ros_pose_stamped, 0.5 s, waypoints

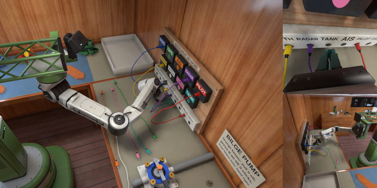R 985 -74 901, 74 -21 -64, 0 -95 31, 14. Base. Camera 453 -827 1865, 28 64 -71, 94 -34 5
pose: {position: {x: 0.9852, y: -0.0742, z: 0.9009}, orientation: {x: 0.903, y: 0.064, z: 0.400, w: 0.146}}
gripper: {position: 0.0136}
base: {forward: 0.0000, left: 0.0000, turn_left: 0.000}

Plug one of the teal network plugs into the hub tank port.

pose: {position: {x: 0.9907, y: -0.0737, z: 0.8953}, orientation: {x: 0.902, y: 0.067, z: 0.401, w: 0.144}}
gripper: {position: 0.0000}
